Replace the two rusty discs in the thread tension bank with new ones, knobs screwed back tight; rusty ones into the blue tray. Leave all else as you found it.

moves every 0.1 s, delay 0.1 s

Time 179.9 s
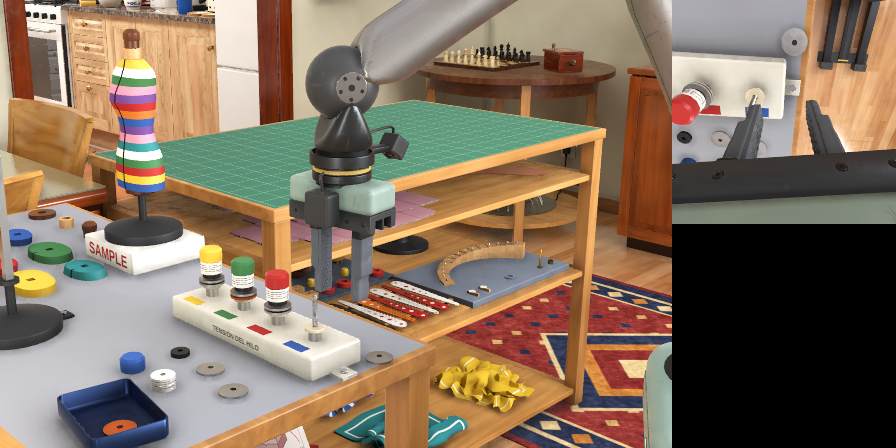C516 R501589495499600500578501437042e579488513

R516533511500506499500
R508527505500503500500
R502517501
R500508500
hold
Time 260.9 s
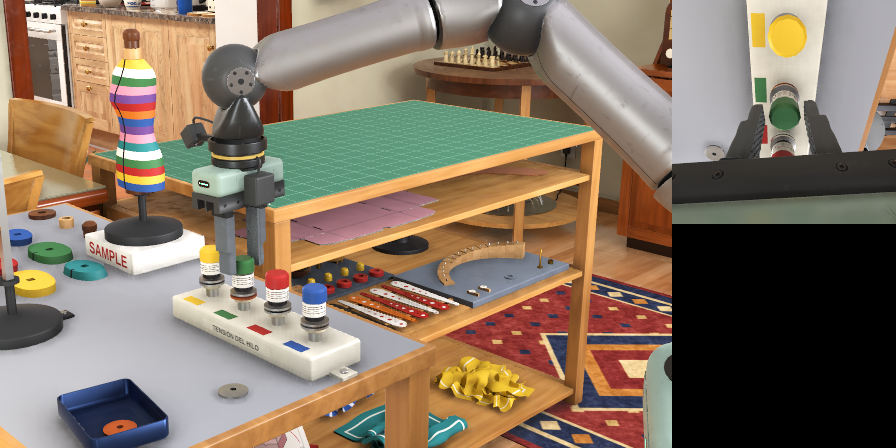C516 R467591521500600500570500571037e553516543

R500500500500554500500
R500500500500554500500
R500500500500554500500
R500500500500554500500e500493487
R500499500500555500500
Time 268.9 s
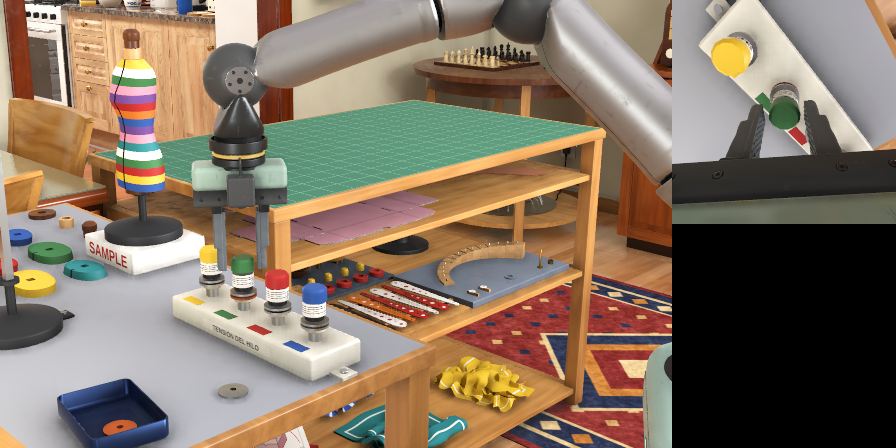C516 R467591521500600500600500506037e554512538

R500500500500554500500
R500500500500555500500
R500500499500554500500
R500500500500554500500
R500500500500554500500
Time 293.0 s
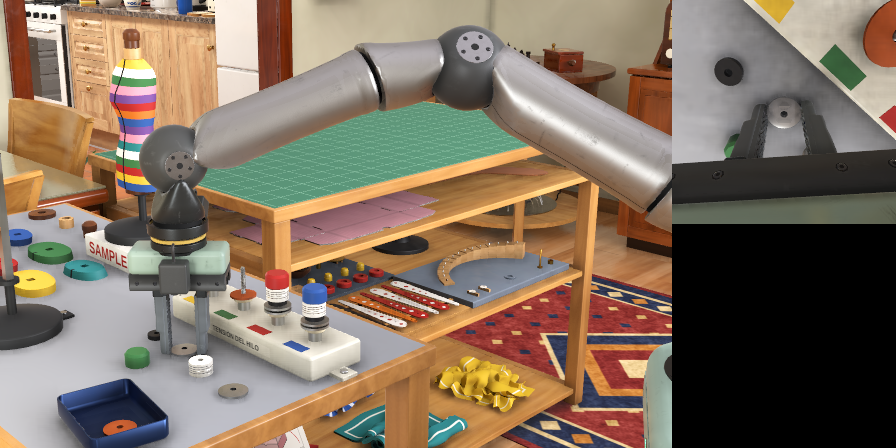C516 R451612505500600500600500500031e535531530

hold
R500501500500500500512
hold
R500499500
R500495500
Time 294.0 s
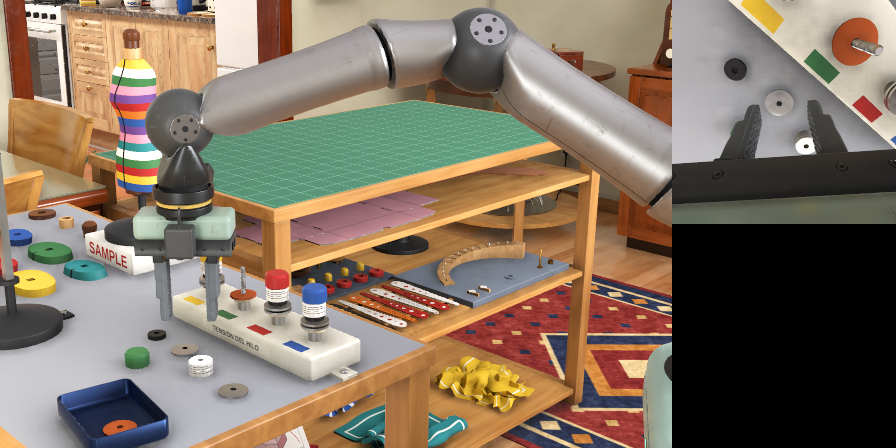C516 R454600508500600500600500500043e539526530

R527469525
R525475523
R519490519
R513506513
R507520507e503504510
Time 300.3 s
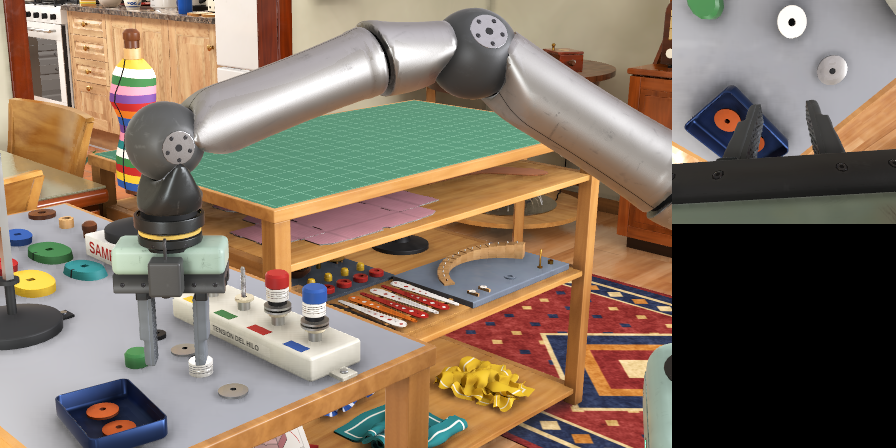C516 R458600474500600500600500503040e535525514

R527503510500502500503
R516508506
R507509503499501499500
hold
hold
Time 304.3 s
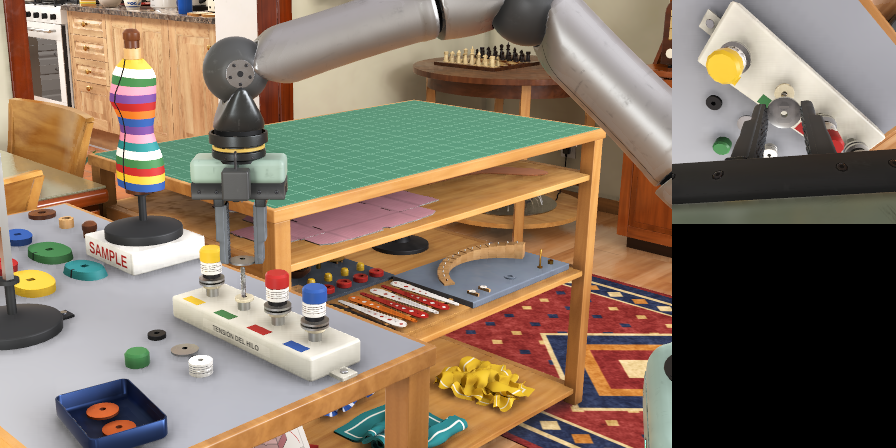C516 R467589522500600500600500500031e554513539

R500500500
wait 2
R500501500
R500502500
R500504500
R500505500
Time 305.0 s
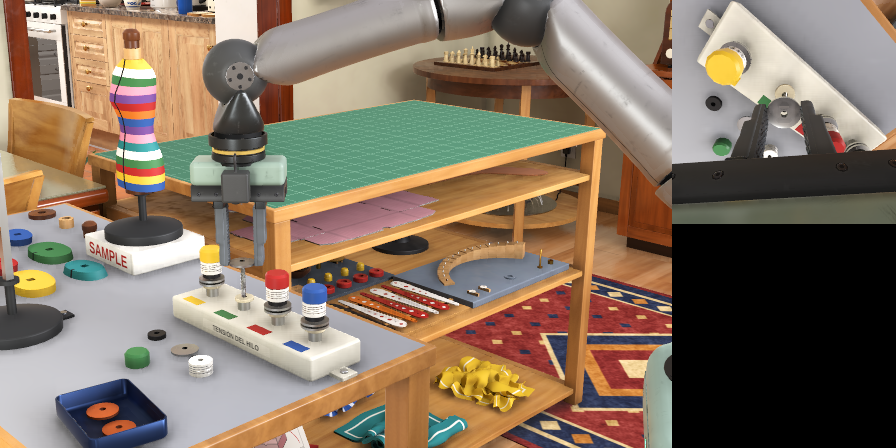C516 R467590522500600500600500500031e554513539

R500506500
R500506500
R500506500
R500505500
R501505500
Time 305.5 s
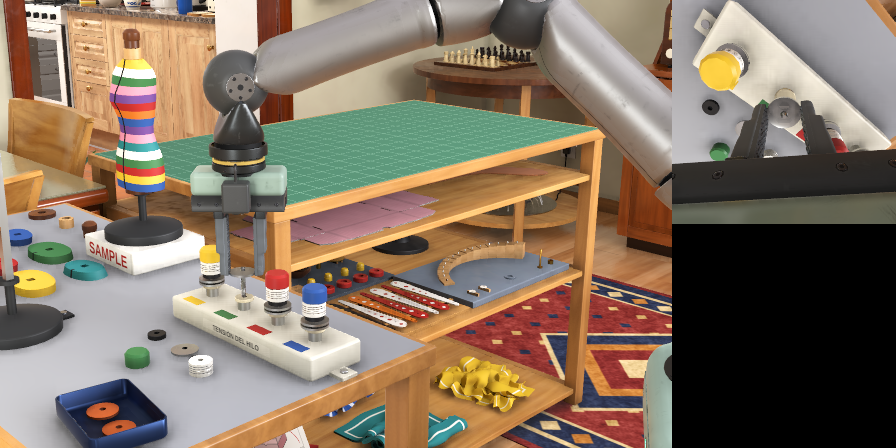C516 R467593522500600500600500500031e554514540

R501506499
R500506500
R499505500
R500505500
R500506500
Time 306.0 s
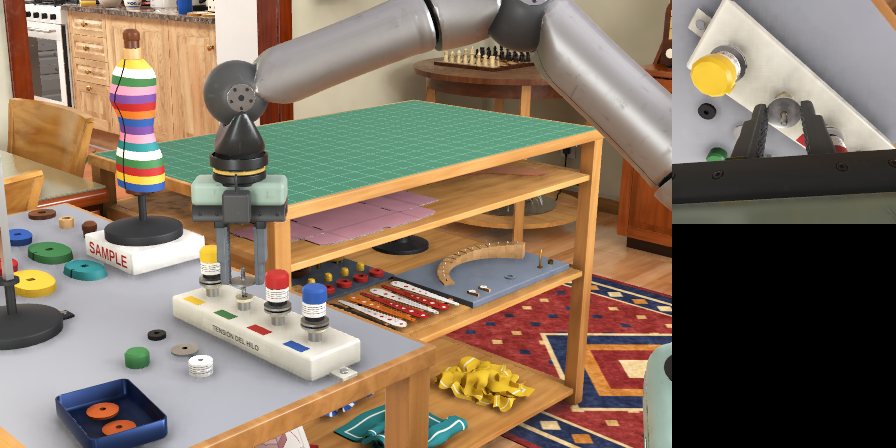C516 R467596522500600500600500500031e553514540

R500506500
R500506499
R500505500
R500505500
R500505500
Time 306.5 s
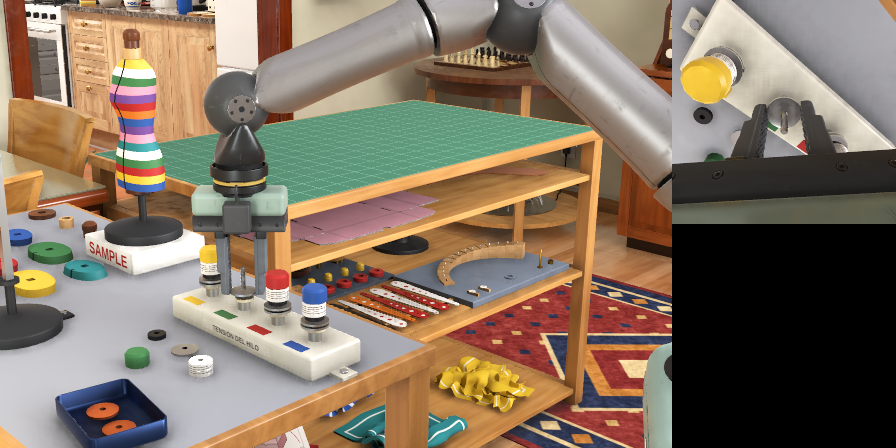C516 R467599522500600500600500500031e552515540

hold
hold
R500500500500500500512
hold
hold
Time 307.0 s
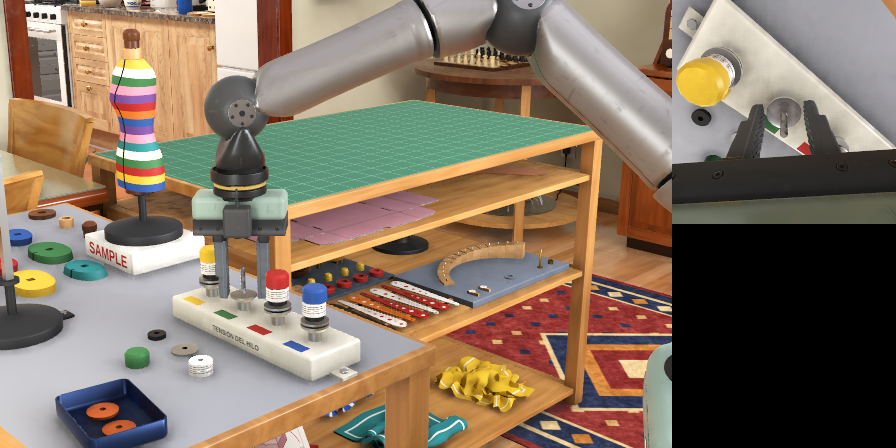C516 R467600522500600500600500500043e552516541

hold
hold
R500495500
R500489500
R500480500
R500474500
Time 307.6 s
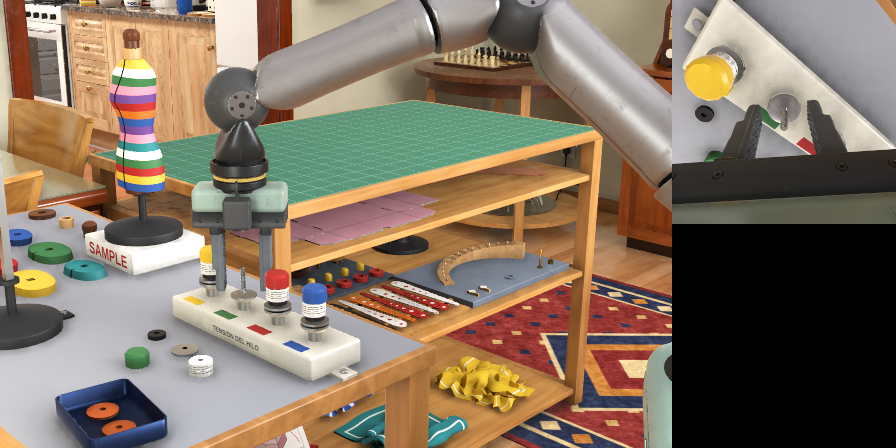C516 R467597522500600500600500500043e553515540

R496477496
R490486491
R481499482e482513492
R473510474
R471520471
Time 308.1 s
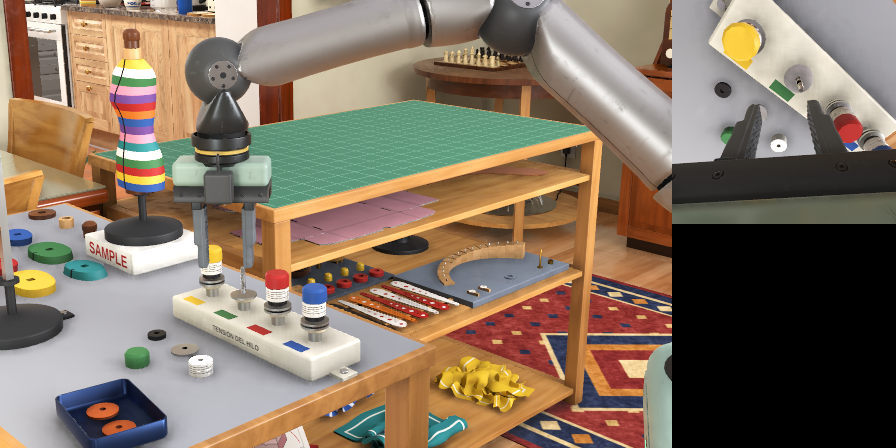C516 R461590516500600500600500500043e550515537

R473525473
R481525482
R491523491
R498514497
R499506500
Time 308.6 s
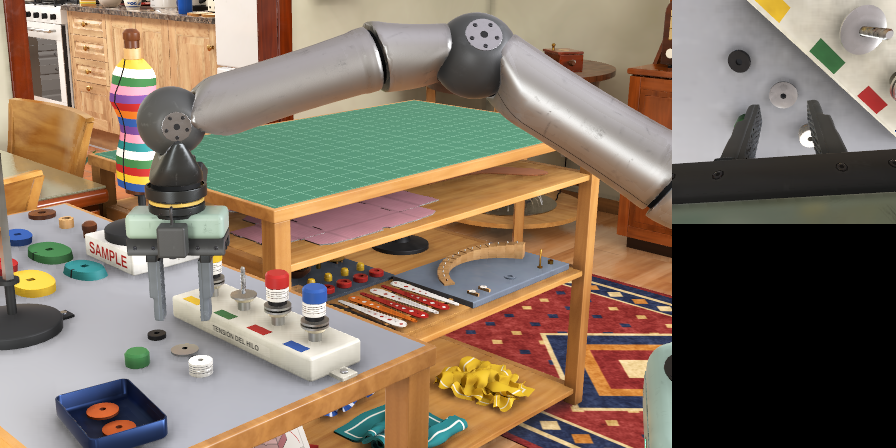C516 R451602505501600500600499500043e537527529

hold
hold
R500509500
R500517500
R500520500
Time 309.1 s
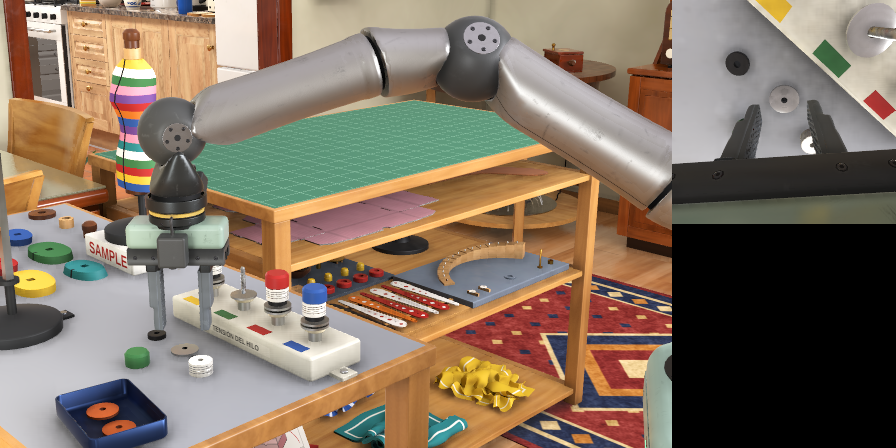C516 R451605505500600500600500500043e537528529

R500517500
R500512500
hold
hold
R500500501500500500460
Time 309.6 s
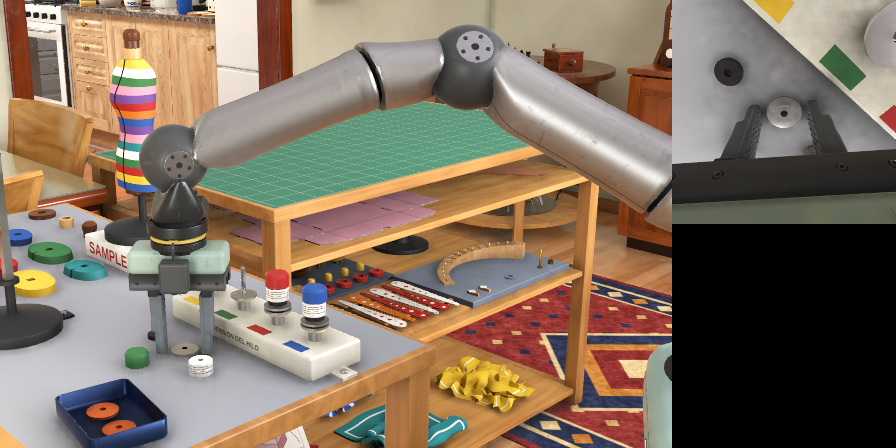C516 R451612505500600500600500500043e535531530

R500500500500500500460
R500500500500500500463
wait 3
R500497500
R500492500
R502479502
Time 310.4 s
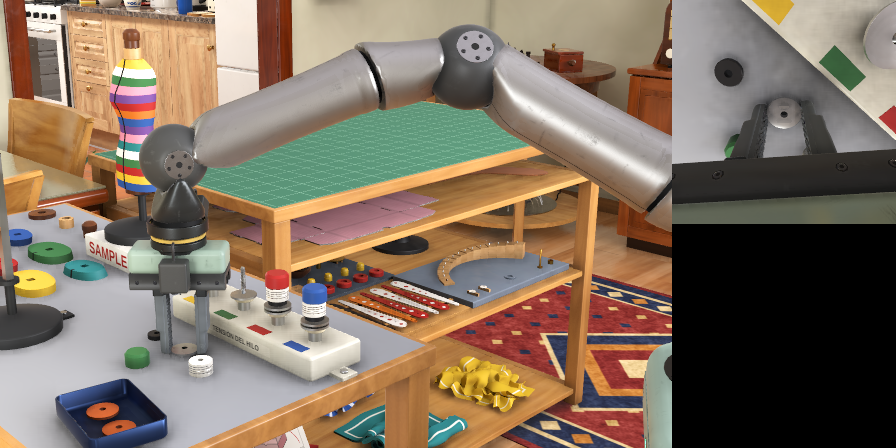C516 R451611505500600500600500500031e536530530

R506466506e511485504
R515460514e519478510
R523461522e527473514
R528467527
R529476528
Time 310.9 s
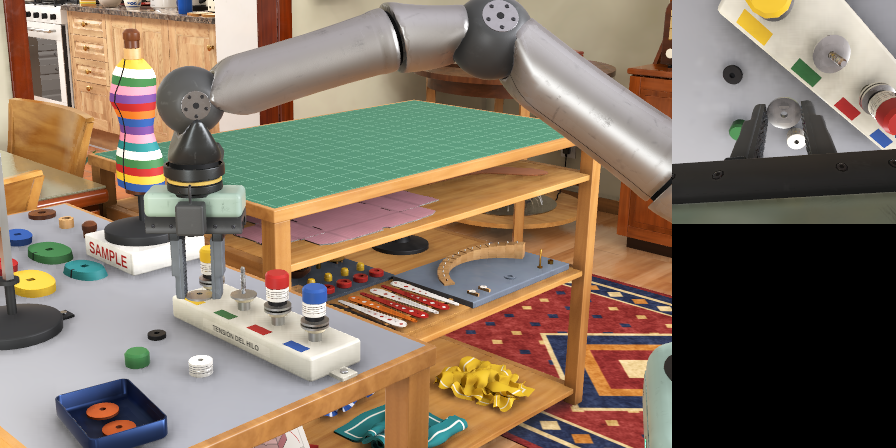C516 R457594512500600500600500500031e544520534

R522490522
R514500513
R506504506
R502503502
hold
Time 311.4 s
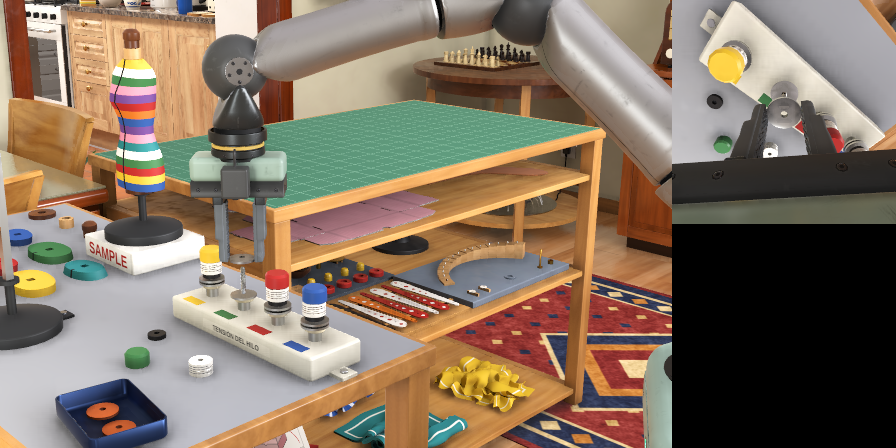C516 R467588522500600500600500500031e554513539

R500501500
hold
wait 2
R500501500
R500503500
R500504500
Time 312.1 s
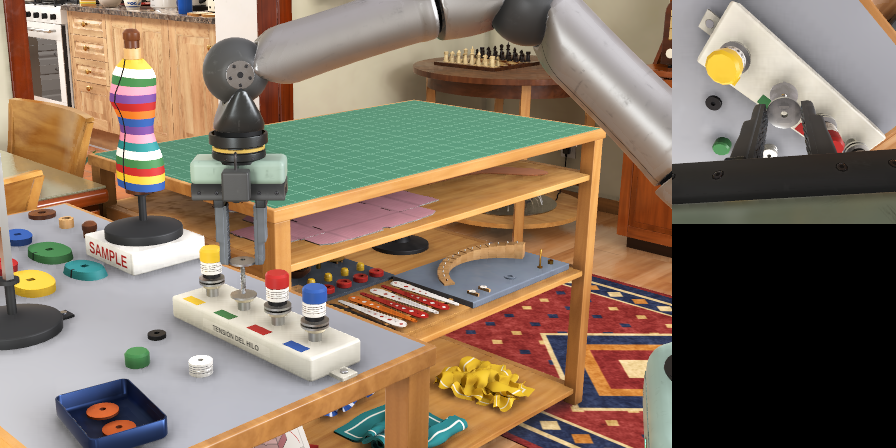C516 R467590522500600500600500500031e554513539

R500505500
R500506500
R500506500
R500505500
R500505500
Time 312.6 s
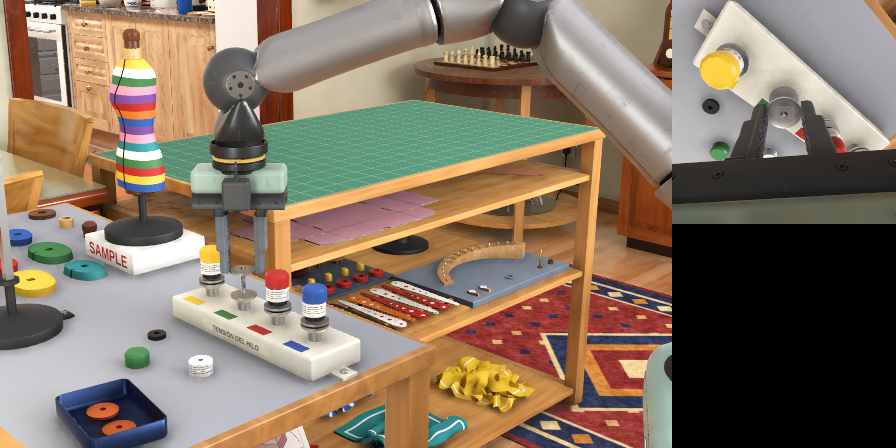C516 R467592522500600500600500500031e554513540

R500506500
R500506500
R500505500
R500505500
R500506500
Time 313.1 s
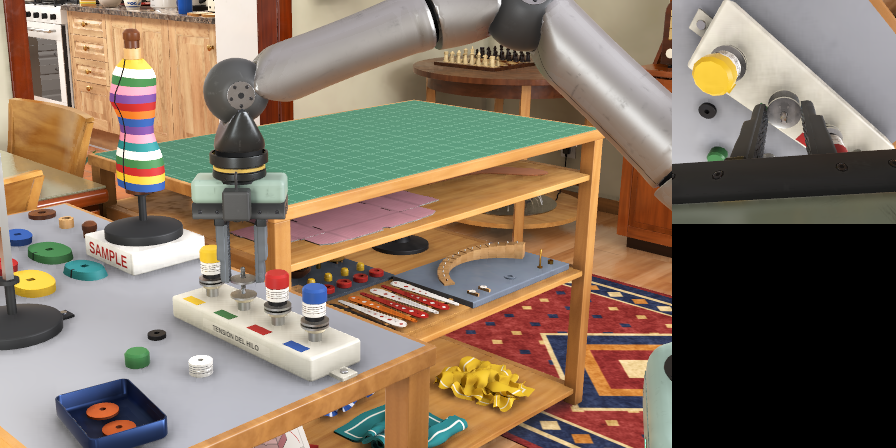C516 R467595522500600500600500500031e553514540

R500506500
R500505500
R500505500
R500505499
hold
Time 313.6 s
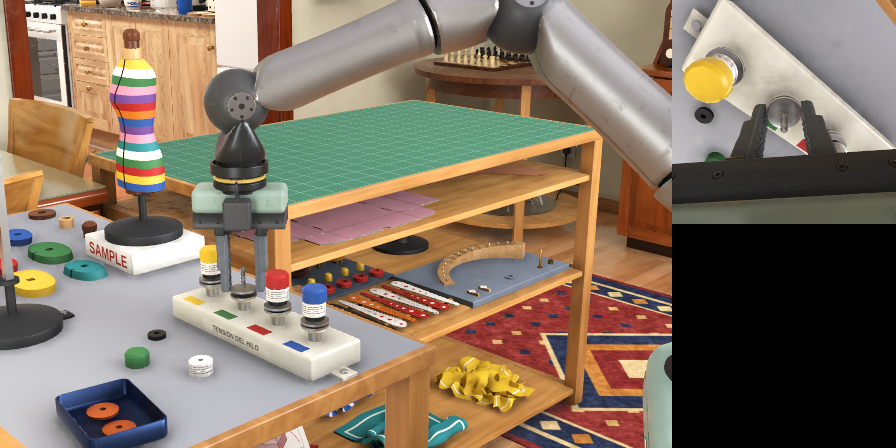C516 R467599522500600500600500500031e552515540

R500501500
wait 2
R500500501500500500512
hold
R500500500
hold
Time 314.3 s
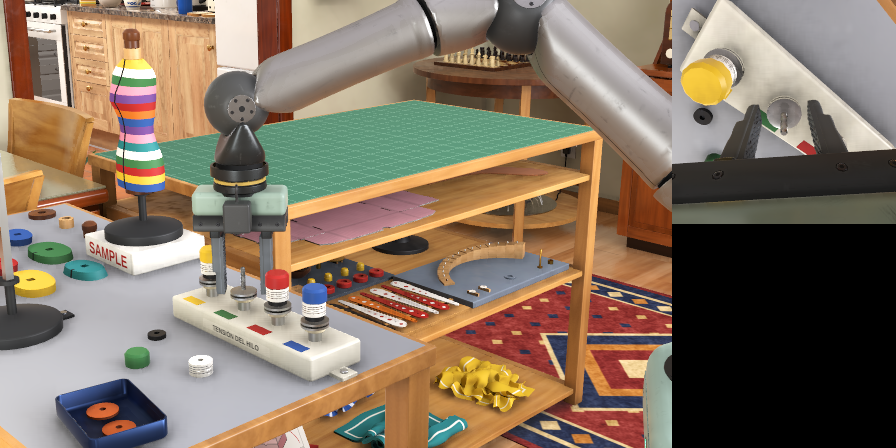C516 R467599522500600500600500500043e552515541

R500498500
R500494500
R500487500
R500479500
R497476499500500500497
R488479498
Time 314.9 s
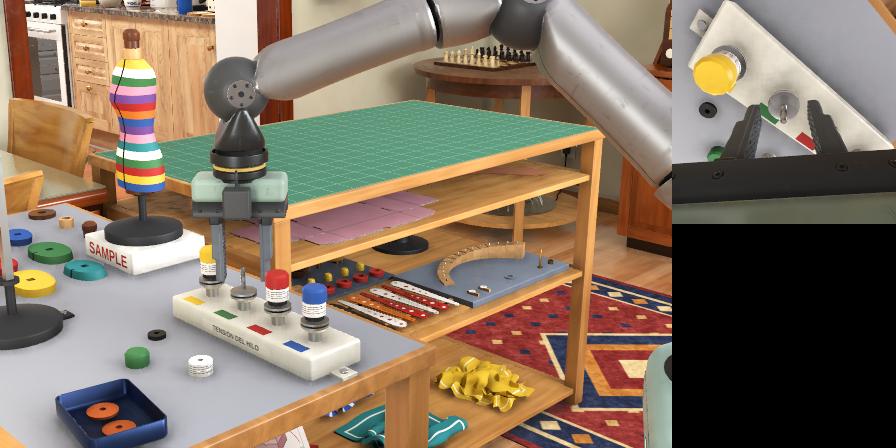C516 R467593522500600500600500500043e554514540

R477489495
R465505493e469528491
R456518492501500500495
R454525492
R461525492
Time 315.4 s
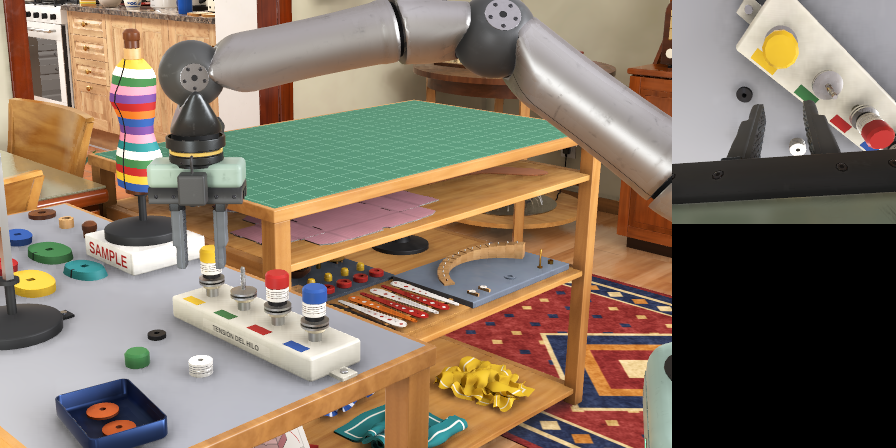C516 R453591519501600500600499500035e541524534

R476525495500500501500
R489522498
R496511500
hold
hold
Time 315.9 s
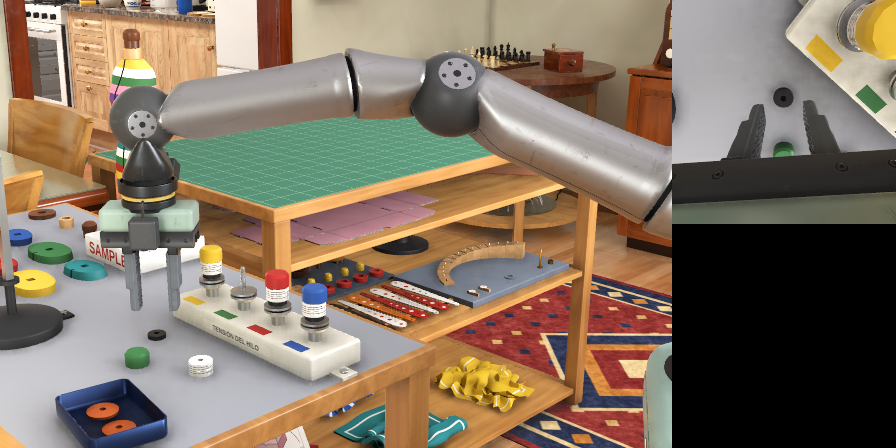C516 R441603516500600500600500500035e530538527

hold
R500509500
R500518500
R500521500
R500518499
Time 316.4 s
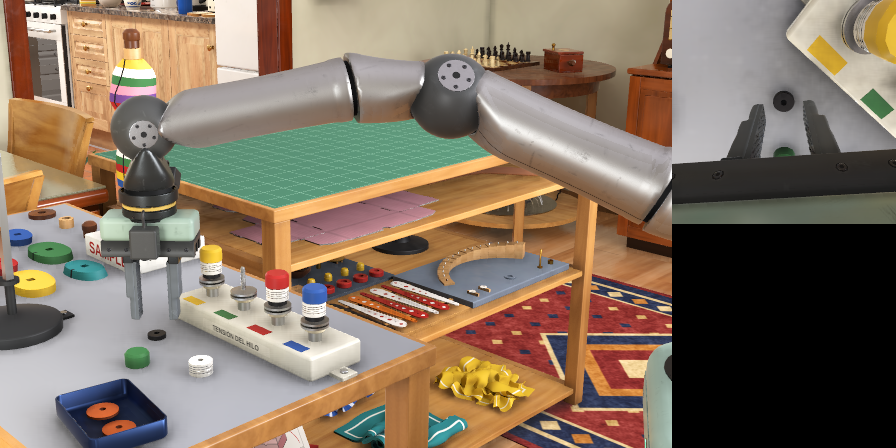C516 R441606516500600500600500500035e530539528

R500511499
R500505500
hold
hold
R500499499500500500465
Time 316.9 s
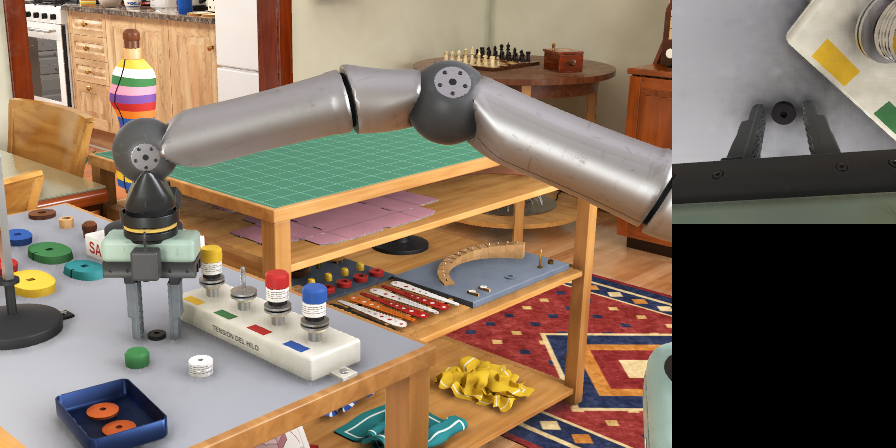C516 R441612516500600500600500500035e530541528

hold
R500500500
hold
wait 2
R500497500
R500492500
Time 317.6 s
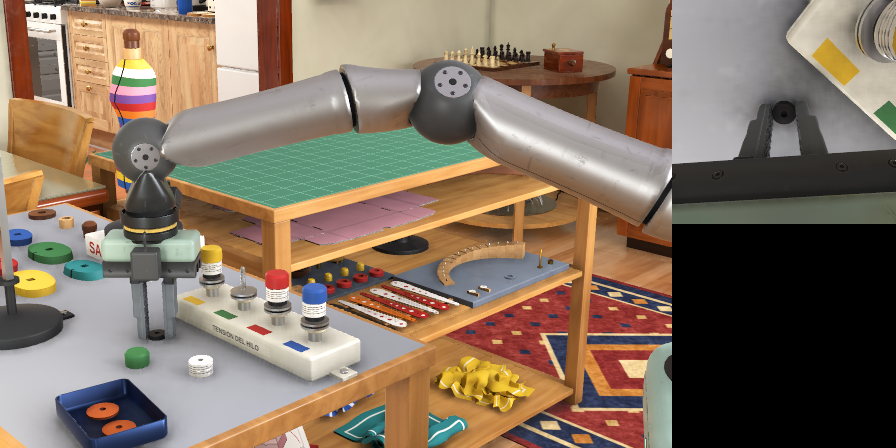C516 R441612516500600500600500500022e530541528

R504483500
R510474502
R520470504e518474513
R529470506
R535470507
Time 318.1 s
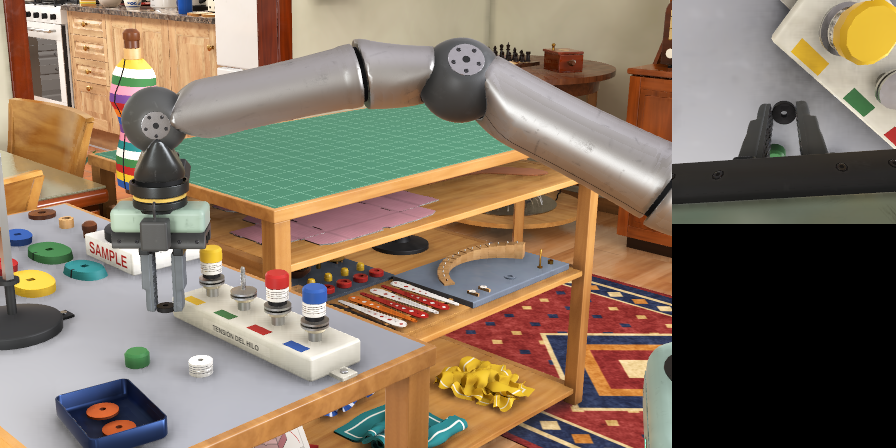C516 R446601517500600500600500500022e535533531

R536470507
R533474507
R529480506
R521493504
R514506502
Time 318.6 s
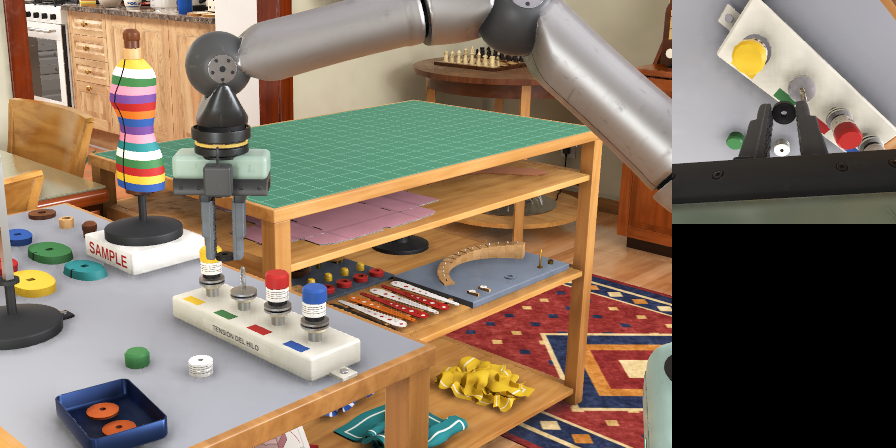C516 R464587521499600500600501500022e552514538

R507509501
R502505500
hold
hold
hold
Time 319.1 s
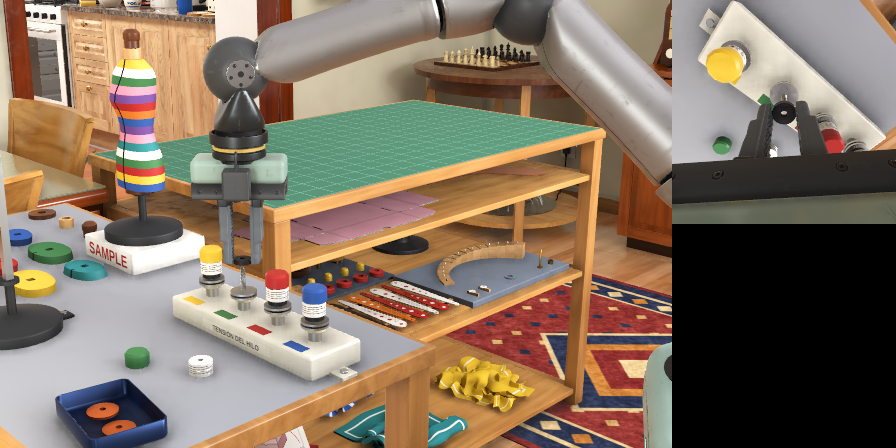C516 R467589521500600500600500500022e554512539

R500501501
R500502501
R500504500
R500505500
R500505500
R500505500
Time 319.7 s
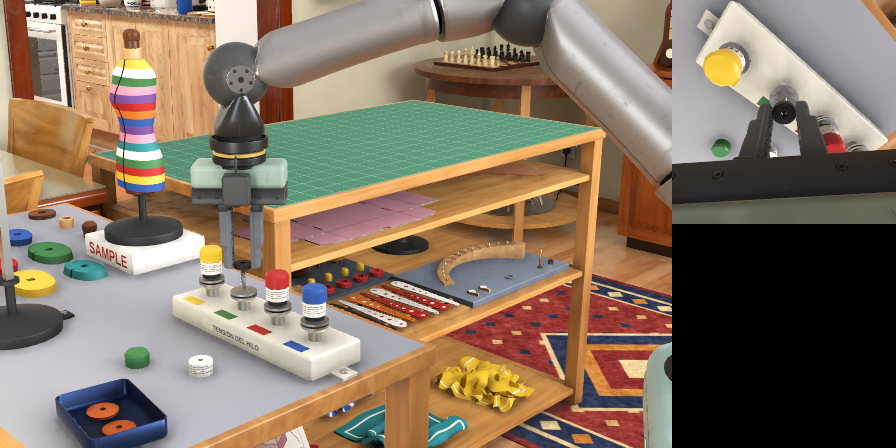C516 R467591522500600500600500500022e554513539

R500506500
R500506500
R500506500
R500505500
R500505500
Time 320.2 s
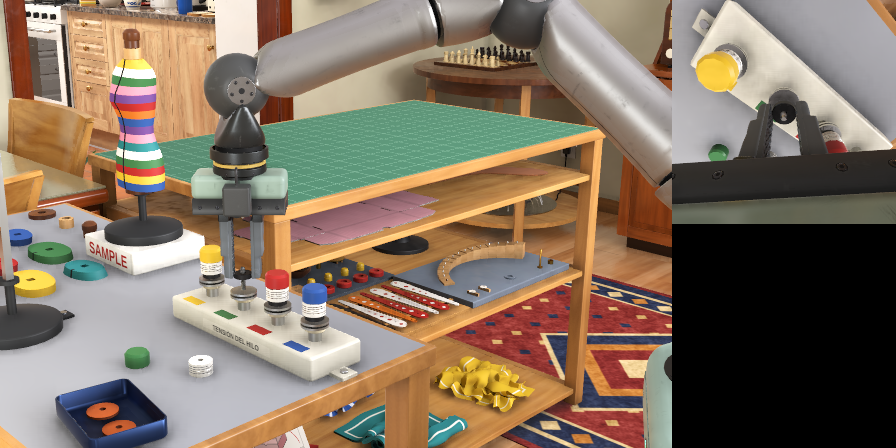C516 R467594522500600500600500500022e554514540

R500505500
R500506500
R500506500
R500506500
R500504500
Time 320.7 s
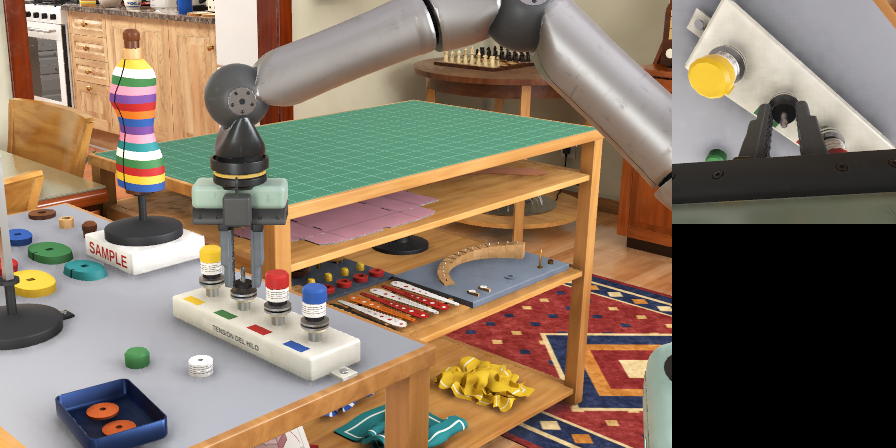C516 R467597522500600500600500500022e553515540

hold
hold
R500500500500500500513
hold
hold
hold
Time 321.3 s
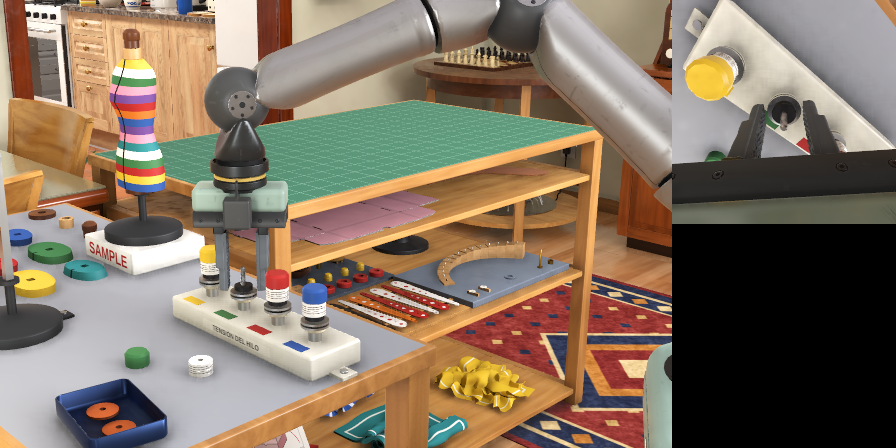C516 R467598522500600500600500500035e553515540

R500499500
R500494500
R500488499
R500482499
R499480498
R497485493
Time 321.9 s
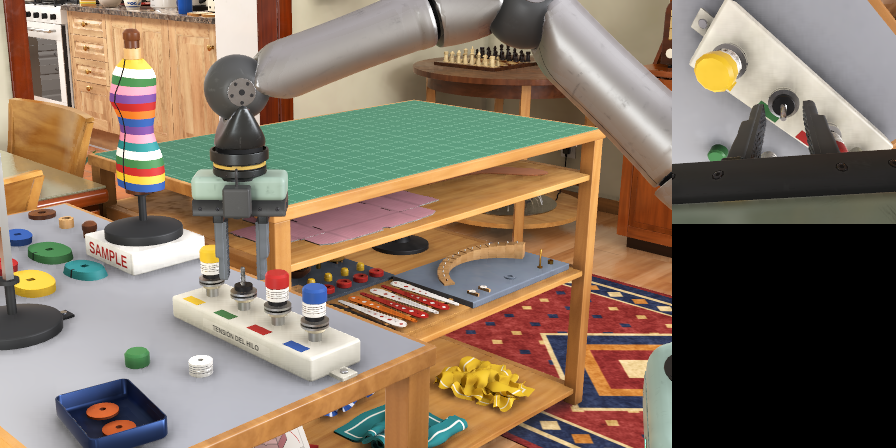C516 R467593521500600500600500500035e554513539

R495494485e494503495
R492504475
R489512466500500500503
R487517458
R487518458
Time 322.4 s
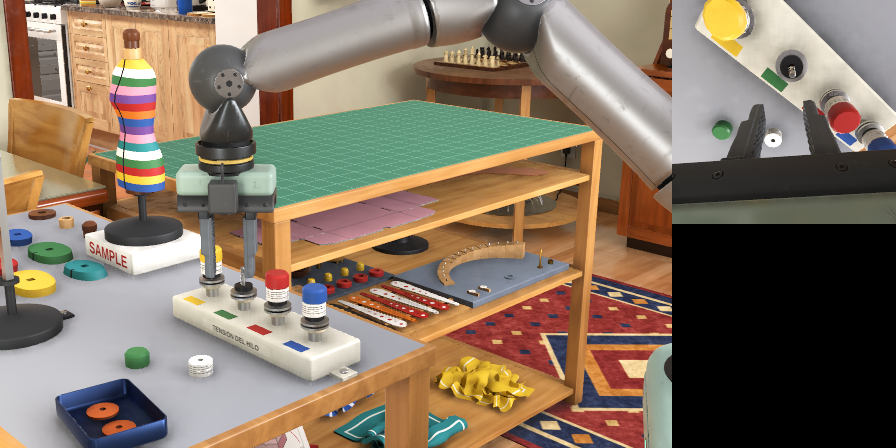C516 R464591510500600500600500500038e550515534

R488516462
R490515469
R494515481
R497514491
R499507497
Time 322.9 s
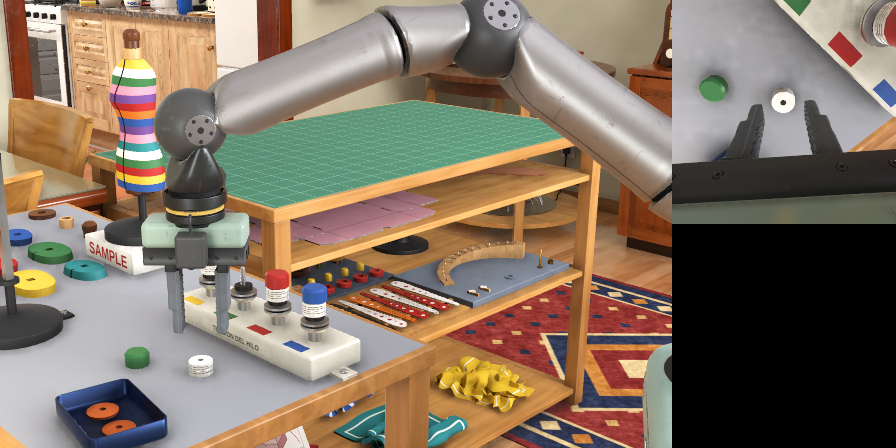C516 R459601492500600500600500500038e540521525

hold
hold
hold
R500509500
R500517500
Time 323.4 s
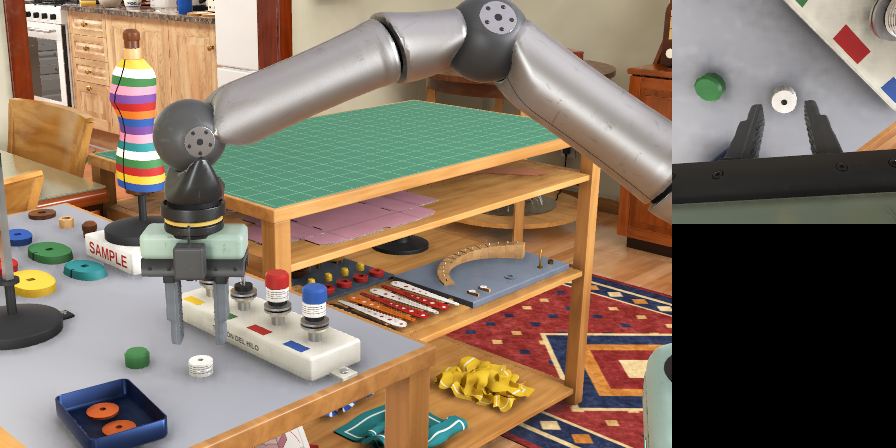C516 R458603491500600500600500500038e540522525

R500520500
R500518500e495508504
R500511500
R500505500
hold
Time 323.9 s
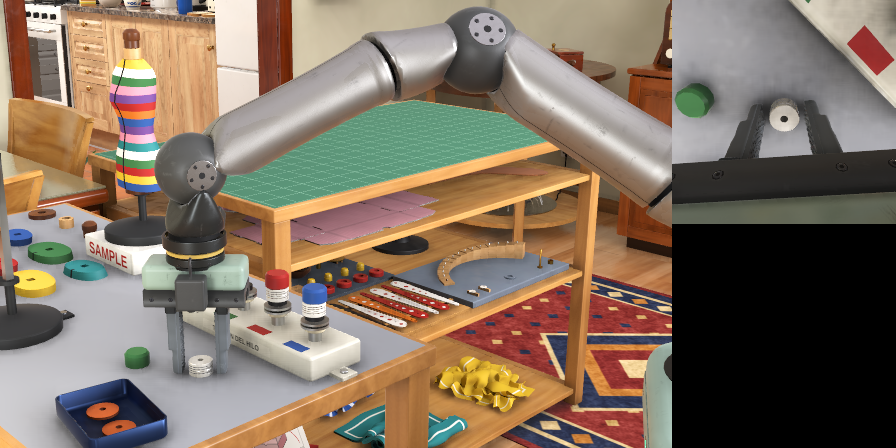C516 R459611491500600500600500500038e538525526

hold
R500499501500500500462
hold
R500500500
hold
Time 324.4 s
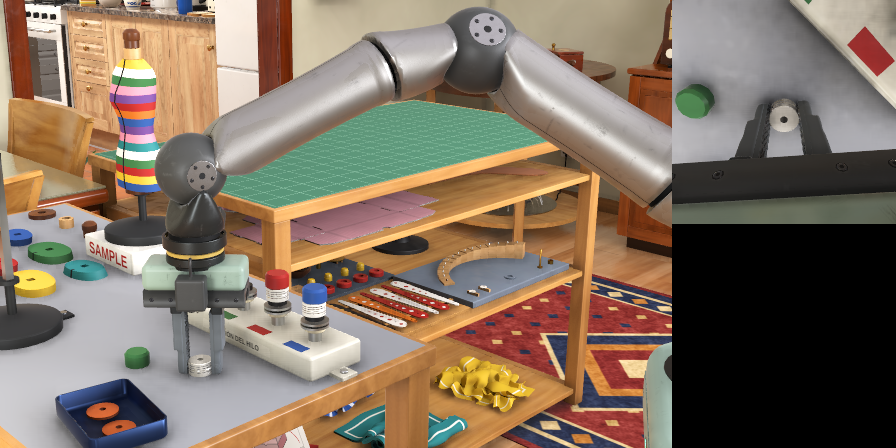C516 R458611491500600500600500500026e537525526

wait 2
R500497500
R500493501
R502483505
R504474511
R507472522
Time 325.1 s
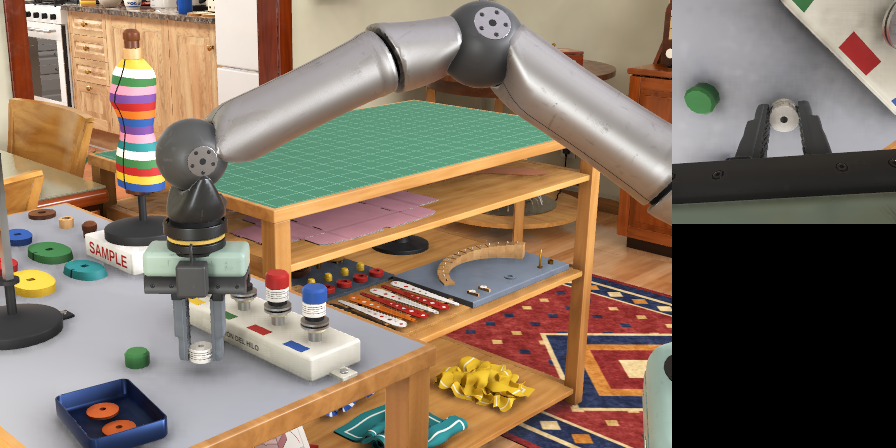C516 R459606493500600500600500500026e539523526

R510474532
R512474538
R513474539
R512476538
R510480533e516493515
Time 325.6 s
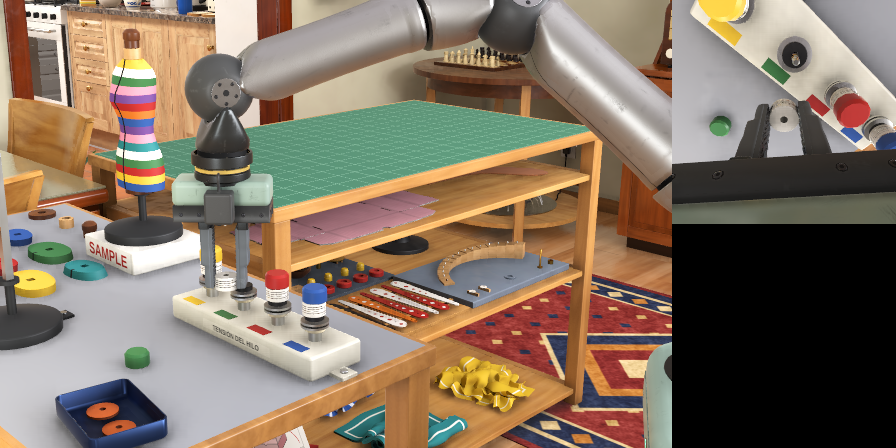C516 R465591512500600500600500500026e549515534

R507491524
R505501516
R502504508
R500503503
R500502500
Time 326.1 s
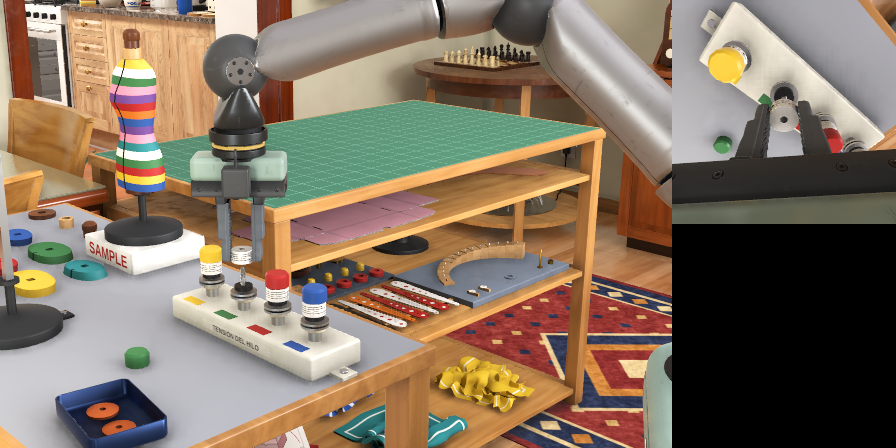C516 R467588522500600500600500500026e554513539

hold
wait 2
R500501500
R500502500
R500504500
R500505500
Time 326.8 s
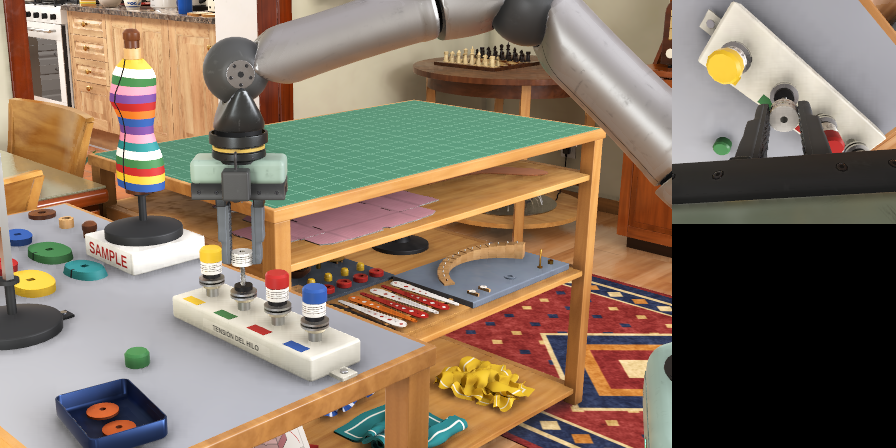C516 R467589522500600500600500500026e554513540

R500505500
R500505500
R500506500
R500506500
R500506500
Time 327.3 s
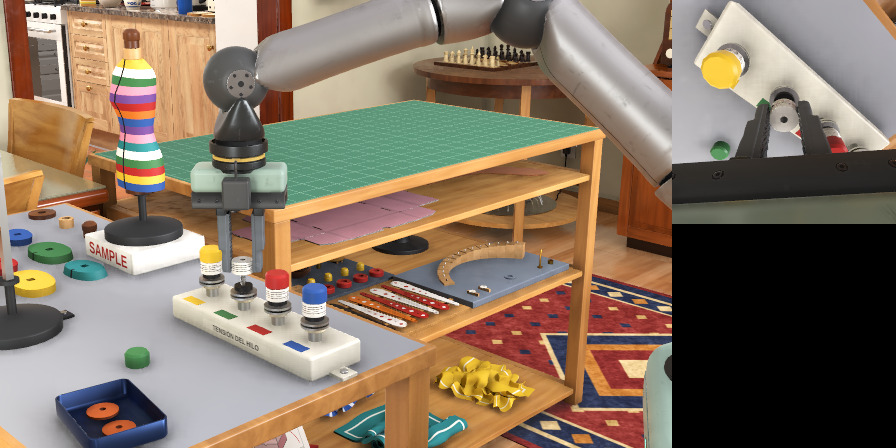C516 R467592522500600500600500500026e554514540

R500505500
R500505500
R500506500
R500506500
hold
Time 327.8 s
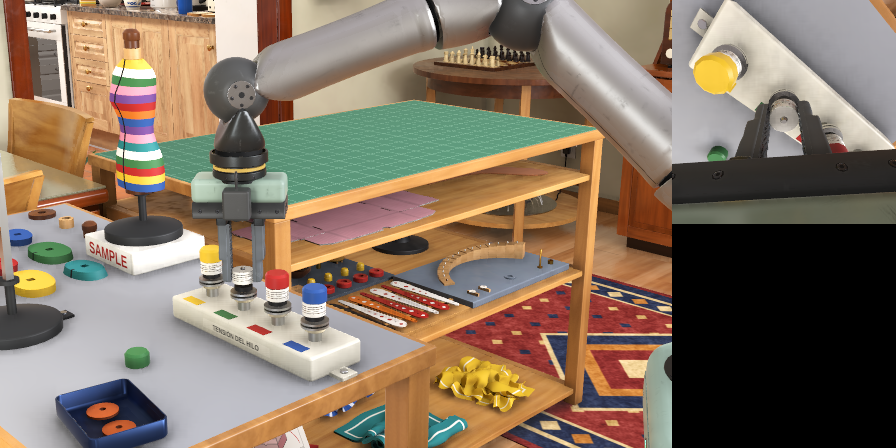C516 R467595522500600500600500500026e553514540

hold
R500500500500500500513
hold
hold
hold
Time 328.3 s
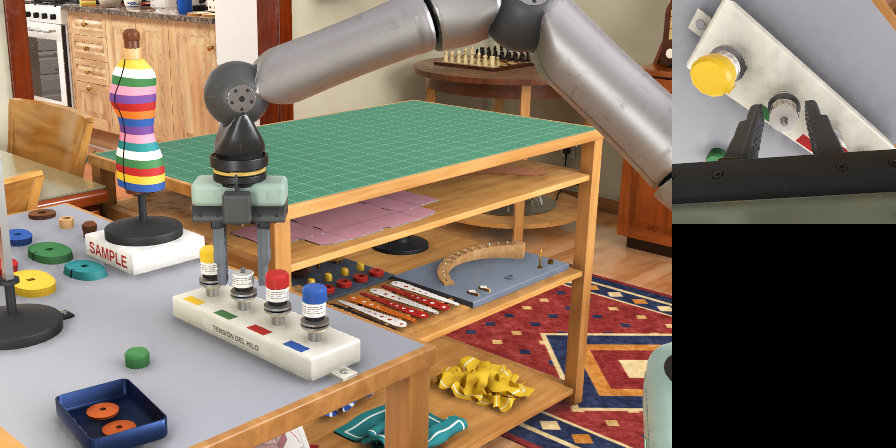C516 R467596522500600500600500500039e553515540

R500497500
R500487500
R499478499500499500500
R495477496500497500500
R490483492500494500500
R486495487500491500500
